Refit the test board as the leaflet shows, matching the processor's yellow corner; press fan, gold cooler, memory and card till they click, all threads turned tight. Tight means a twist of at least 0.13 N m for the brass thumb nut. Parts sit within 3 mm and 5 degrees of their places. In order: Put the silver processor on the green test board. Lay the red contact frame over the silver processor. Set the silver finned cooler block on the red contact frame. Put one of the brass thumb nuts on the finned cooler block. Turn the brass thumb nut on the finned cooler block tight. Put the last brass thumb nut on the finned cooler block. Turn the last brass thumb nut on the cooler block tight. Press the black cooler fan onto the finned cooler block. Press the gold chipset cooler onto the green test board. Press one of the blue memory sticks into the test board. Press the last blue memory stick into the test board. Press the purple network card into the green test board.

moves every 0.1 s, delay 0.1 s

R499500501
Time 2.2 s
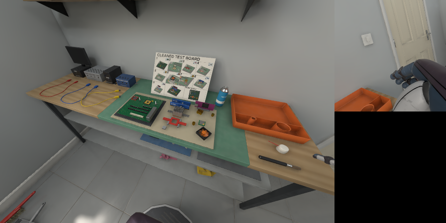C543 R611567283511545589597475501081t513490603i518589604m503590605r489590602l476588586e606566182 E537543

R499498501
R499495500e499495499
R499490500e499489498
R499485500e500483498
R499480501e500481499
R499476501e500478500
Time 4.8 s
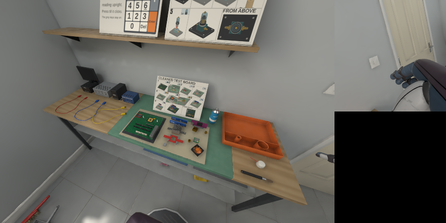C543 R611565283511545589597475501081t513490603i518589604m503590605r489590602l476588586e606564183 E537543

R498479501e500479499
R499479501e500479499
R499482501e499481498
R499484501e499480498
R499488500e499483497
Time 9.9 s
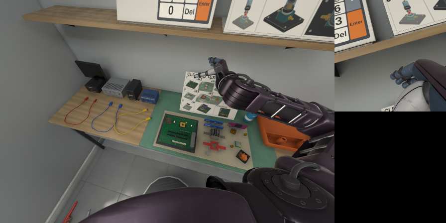C556 R517562356432545558553475581081t513490603i518589604m503590605r489590602l476588586e598561296 E481556

E410521
E444513
hold
hold
hold
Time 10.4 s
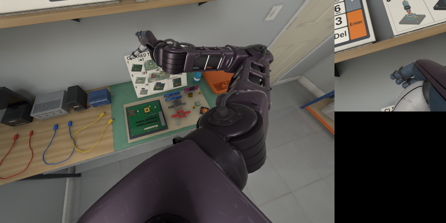C561 R469561354415545528518475595081t513490603i518589604m503590605r489590602l476588586e567560330 E459562

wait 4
Rm500497500
Ri498500500m500480498r500487501l500496502
Ri496500500m501457483r500463494l502476506
Ri496500500m502453463r502448471l505451493
Ri497500500m501471463r502459456l506451469
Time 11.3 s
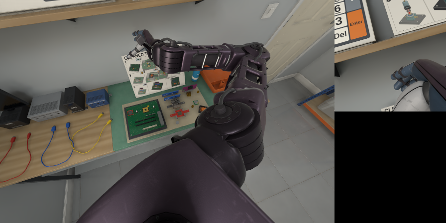C561 R468561354415545527517475595070t513490603i515589604m504556596r489563600l477572591e566560330 E458562

Rm501490477r502483464l504472462
Rm500498493r501497483l501493472
Rm500499496
Rt500503501i500497501r500500496l500500495
R502503500500500499500t500509500i500490499
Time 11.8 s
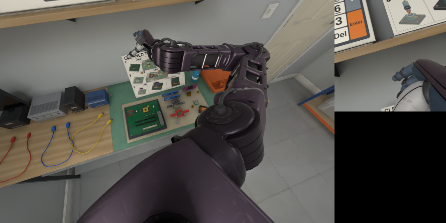C561 R468561354415545527517475595061t513489603i513589604m505537564r492534559l482532552e566560330 E458562

R505506502499499498500t500511496i500489496
R511514506499499496500t500511492i500487488
R518521509498498493500t500512487i500490488
R525531513497497490500t500511496i500494499m500500499
R531538516497497488500t500501498i500500498
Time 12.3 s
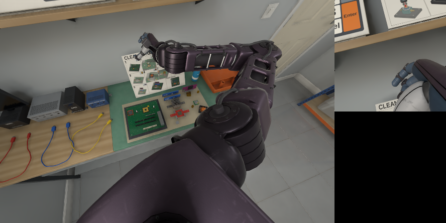C561 R474568357418552524513476596034t513507595i513570593m505537563r492534556l482532550e575553325 E458562

R536543517497496487500t500502498i500498499
R538545517496496486500t501511498i502487494m500500498r500500498l501501499
R538546516496496485500t500498499i500500498m500500501r500499500l501500500
R539548515497496484500t499498498m500500501
R539547513497496485500t499495497r500500501l500500501
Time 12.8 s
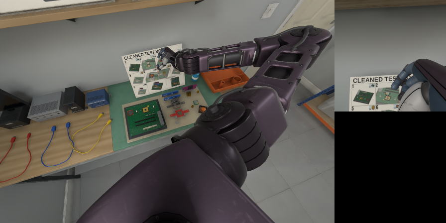C561 R493591366431571515501480598025t513513594i514564592m505537562r492533555l482533549e583542318 E458562

R539547511497496485500
R539546509497496485500t500500499
R539547507498496484500
R539547504498497484500
R539547501498496485500
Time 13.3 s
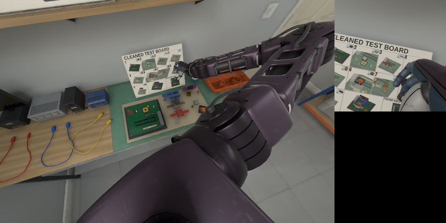C561 R514616371451587507489486598030t513510591i513569592m505537562r492534556l482533550e584542317 E458562

R539547499498496485500
R540548497499496485500
R540547495499496485500
R541547494499496484500
R539546493499497485500
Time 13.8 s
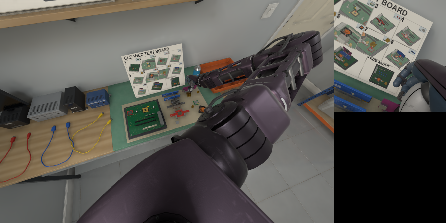C561 R536641369475597501479493597030t513510591i513569592m505537562r492534556l482533550e582549319 E458562

R538546491500497485500
R533539492500497487500
R527532493500497489500
R519522494500498492500
R512513496500499495500
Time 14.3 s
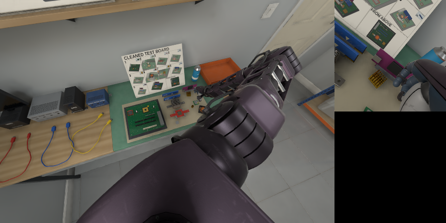C561 R552660366495600500473499596030t513510591i513569592m505537562r492534556l482533550e580557319 E458562

R506506498
R501502499
hold
hold
hold
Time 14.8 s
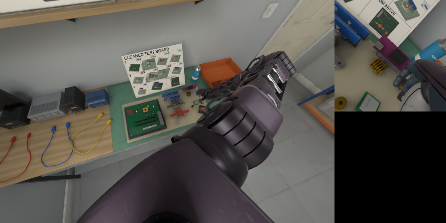C561 R556664365500600500472500596030t513510591i513569592m505537562r492534556l482533550e580560319 E458562

hold
hold
R498498500
hold
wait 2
R496508500
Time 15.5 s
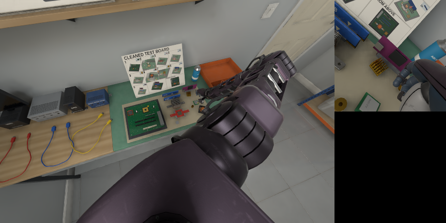C561 R556664365500600500472500596030t513510591i513569592m505537562r492534556l482533550e580560320 E458562

R494517500
R493522500
R494522500
R494521500
R495520500
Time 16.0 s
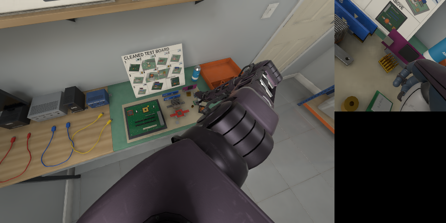C561 R553674366499600500472500596030t513510591i513569592m505537562r492534556l482533550e577570320 E458562

R497516500
R498511500
R499507499
R499505499
R499503499
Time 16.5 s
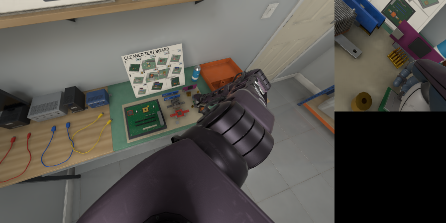C561 R553679366500600500472500596030t513510591i513569591m505537562r492534556l482533550e575575319 E458562

R499503499500499499500
Ri500499500
hold
hold
R499502499t501506500i500495500
R499501498
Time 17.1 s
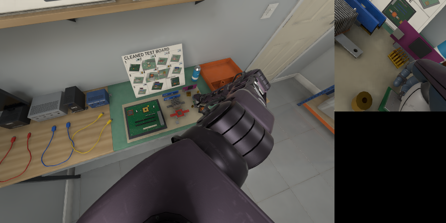C561 R553679366500600500471500596030t513511591i513569591m505537562r492534556l482533550e575575319 E458562

hold
Ri501495500
hold
Rt500502500i500495501
Rt499497500i500495501
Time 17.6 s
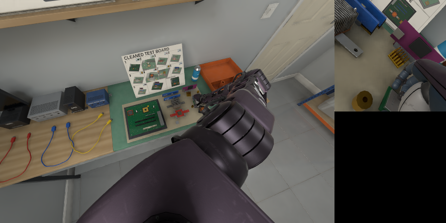C561 R553679366500600500471500596021t513515591i514562592m505537562r492534556l482533550e575575319 E458562

Rt500497500
Ri501495500
Rt500500499i500499500
Rt500504499i500497498m500500499r500500498l500500499
Rt500505499i500496498m500500497l500500498
Rr500500497l501500498
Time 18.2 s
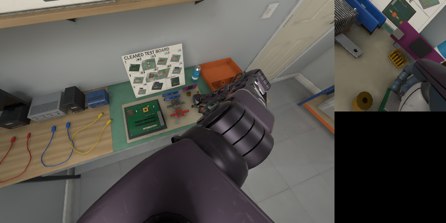C561 R553679366500600500471500596021t513515590i514560591m505537562r492534555l482533550e575575319 E458562

Rm500500497l501500498
R499499500i501495499m500500497r500500498l501500498
R499497500r500500498l500500498
R499494500m501500497r500500498l500500498
R499491499
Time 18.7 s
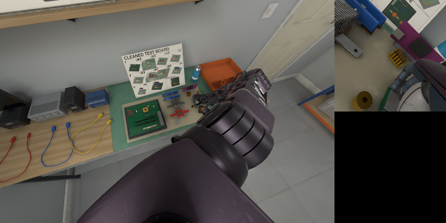C561 R553678366500600500471500596021t514516591i514561591m505537557r492534551l482533546e575574319 E458562

R499489499m500500498r500501498l500501498
R499489499
R499493500
hold
Rm500501499r500501499l500501499
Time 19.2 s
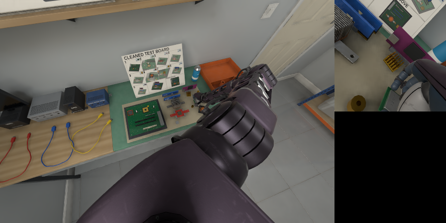C561 R553675366500600500471500596020t514516591i514561592m505537555r492534549l482534544e576571320 E458562

hold
hold
R498488499
R497476499500499500500
R492466498500497500500
R486464496500494500500
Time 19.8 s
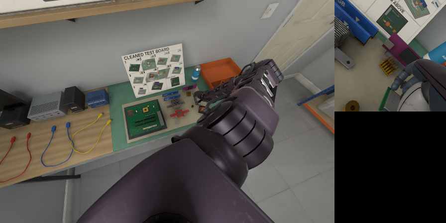C561 R552667365500600500470500595021t514516591i514561592m505538554r492535548l482535543e579563320 E458562

R477474495501489499500
R469488494501485498500
R463498492501482497500
R459501491502481497500
R458501491502480498500
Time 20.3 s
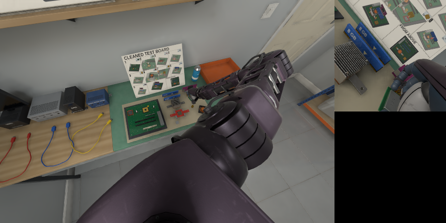C561 R537660362504600503446500584021t514516591i514561592m505538554r492535548l482535543e578561321 E458562

R457501491502480498500
R458501490502480498500e487508509
R458500490503479498500
R458500491503479498500
R458501490503480498500
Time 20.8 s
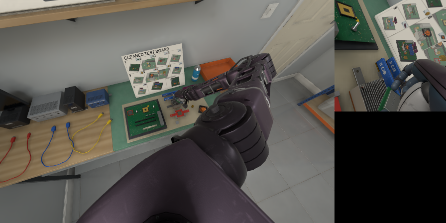C561 R515661358506599509420499560021t514516591i514561592m505538554r492535548l482535543e572566325 E458562

R459501490503480498500
R459501490503480499500
R459501491503480499500
R458501491504480499500
R459501491504479499500
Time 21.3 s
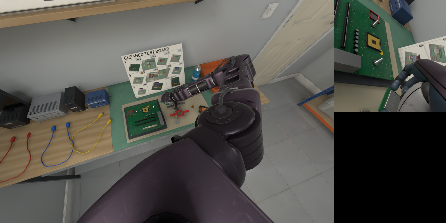C561 R497662354504599516405499531021t514516591i514561592m505538554r492535548l482535543e563569330 E458562

R459501490503479500500
R459501490503480500500
R459501490504480500500
R460501490504480500500
R462502491503481501500
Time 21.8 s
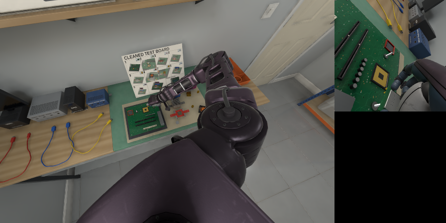C561 R476663350497597522400498495021t514516591i514561592m505538554r492535548l482535543e546571336 E458562

R467508492503484501500
R474515493502487501500
R482518494502491500500
R489516496501494500500
R494509498
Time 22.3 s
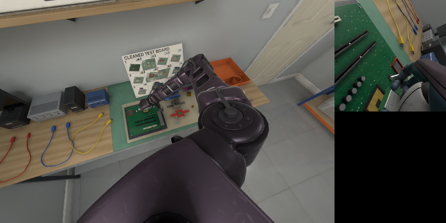C561 R462670347491596525404498471021t514516591i514561592m505538554r492535548l482535543e529576337 E458562

R498503498
hold
hold
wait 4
R501500499
hold
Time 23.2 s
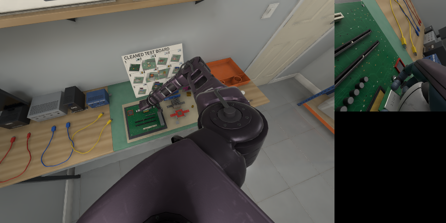C561 R461670346490596525405498470021t514516591i514561592m505538554r492535548l482535543e528577337 E458562

hold
hold
R500500499496500498500
R500501499492500497500
R499501500491501496500
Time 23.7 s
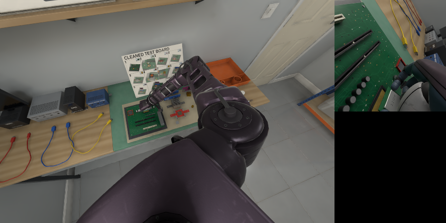C561 R461671346492598519405498470021t514516591i514561592m505538554r492535548l482535543e525575337 E458562

R499501500490501496500
R500501500490501496500
R500501500490500496500
R500501500490500496500e484502498
R500500501491501496500
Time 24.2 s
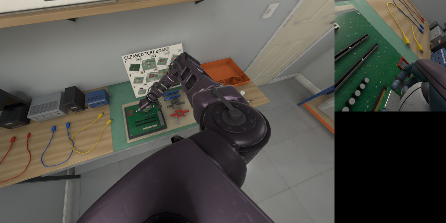C561 R462672346499600502404500471021t514516591i514561592m505538554r492535548l482535543e516573337 E458562

R501500500494501497500
hold
hold
hold
R499500499499499500500
R499500499497499501500e502509498
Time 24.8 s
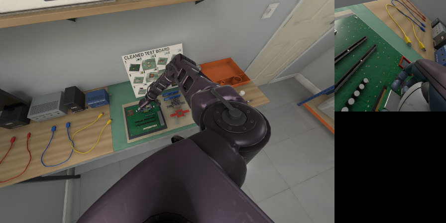C561 R462672346502600496404500472021t514516591i514561592m505538554r492535548l482535543e514574337 E458562

R500501499496499502500
R501501499496499501500
R500501499497499501500
hold
R500501499e504505498
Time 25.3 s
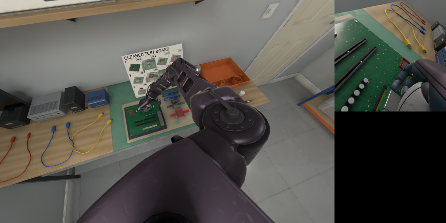C561 R462673346500599490405497470021t514516591i514561592m505538554r492535548l482535543e514577335 E458562

R500501499e504505498
R500503499e503506498
R500503499t498502498e501506498
Re501504499
hold
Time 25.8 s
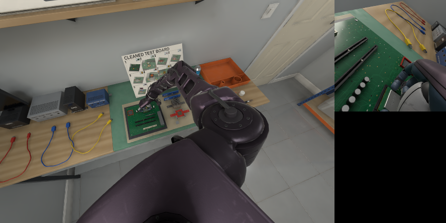C561 R462674346500599490405497470021t513516590i514561592m505538554r492535548l482535543e515580334 E458562

hold
R500501499t499501500i500496499
Rt500501500i500499500
Rt500499500i500501500
Rt498497500i500503500
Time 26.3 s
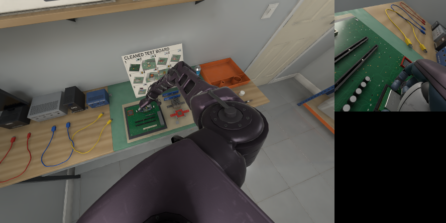C561 R462674346500600490404497471021t513516590i514562592m505538554r492535548l482535543e515580335 E458562

Rt499495500i500504500
hold
R500501499
Rt500496500
R501501499
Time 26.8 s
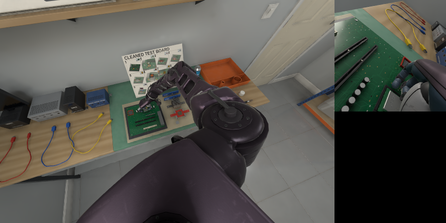C561 R462674346500600490405497470026t512514590i514565592m505538554r492535548l482535543e515580335 E458562

R501497499t500496500
R501492499
R500483499t501499500i500501500m500500501r500500501l500500501
R500478498t501501500m500499504r500498502l500500502e511482509
R500484498i499501500m500500505r500498503l500499503e509488506
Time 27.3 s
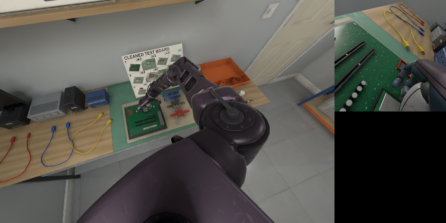C561 R462669346500600490405497471028t513511591i514566592m505538555r492535549l482535544e518574337 E458562

Rm500500505r500498503l501498504e505496501
Rm500499504r500500502l501499504
Rm500499503r500500502l500499503
Rr500500502
Rt500500501i500501501m500500502
Rt501497506i501506507m500501510
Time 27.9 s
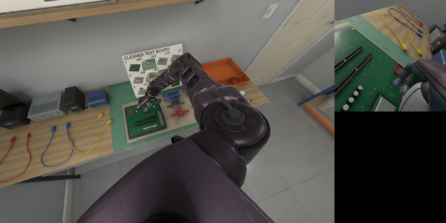C561 R462667346500600490405497470027t513512590i513567592m505536562r492533553l482533549e519573337 E458562

Rt501490512i502514512m499510528
Rt500482511i503519510m499535539r500500501
R500499499t501482506i506515505m500546532r500501501
Rt500489502m501538516
Rt499496500m501524502
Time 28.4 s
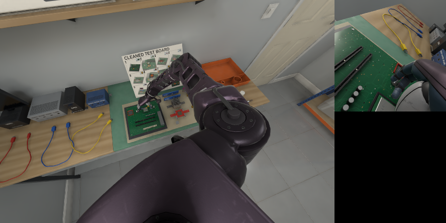C561 R462667346500599490405497470076t514493603i518589604m504573605r492533555l482533549e519573337 E458562

Rt498498500
hold
hold
hold
R503488499501502500500t500516501i500489501m500488500
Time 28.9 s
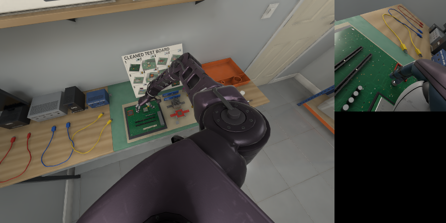C561 R462667346500599490405497470081t512489603i520589604m505589605r492534555l482533549e519573338 E458562

R509479499501506500500
R519478498504511502500t500514500i500488500m500488500
R528485497507516505500t500511500i501489500m500488500
R536492496510522508500t500514500i501488500m500488500
R543496495511526509500t500508500i500488500m500488500
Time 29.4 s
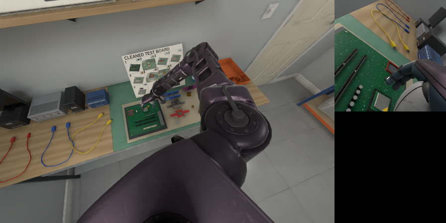C561 R472660346492600500401492492046t512512605i520570606m505570605r492534555l482533549e540567339 E458562

R548497497509529506500t500505500i500489500m500490500
R551496500506531504500t500503500i500495500m500495500e566513467
R551497501504531503500i500497500m500496500
R549497500503531503500t500501500m501500500
R548498499503531502500t501508499i499494499m500495499
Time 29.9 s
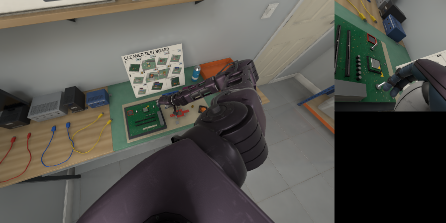C561 R495658346489598515409484538030t512518605i520560605m505560605r492534555l482533549e566572327 E458562

R548498499502531502500t500502500i500499500m500499500
R549498499500531502500
R548499500498531501500
R545501500494530500500
R542504500490527499500
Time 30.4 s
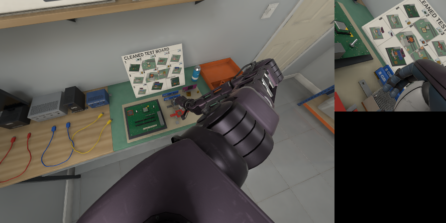C561 R522657346497598518446483583026t513520605i520559605m505559605r492534555l482533549e578565320 E458562

R534514501486522499500
R526524502485517499500
R515525501490510500500
R508520500496505499500
R502510499499502499500
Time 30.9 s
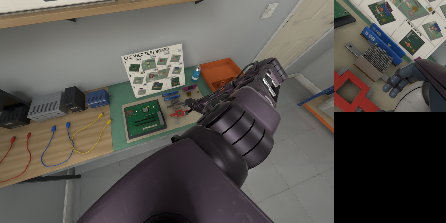C561 R534667346500600500469500595026t513520605i520559605m505559605r492534555l482533549e578566319 E458562

hold
R499500499
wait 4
R498500500
hold
hold
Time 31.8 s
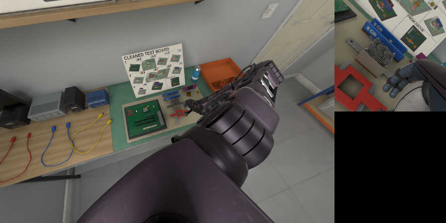C561 R534668346500600500470500595026t513520605i520559605m505559605r492534555l482533549e578567319 E458562

R499499500
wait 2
R499508500
R499516500e493514501
R499519499e492515501
R499515500
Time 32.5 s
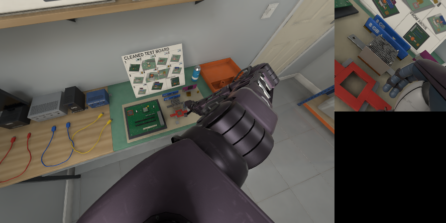C561 R534673346500600500470500595026t513520605i520559605m505559605r492534555l482533549e576571320 E458562

R499509499
R499503499
hold
hold
Rt500505500i500495500m500495500
hold
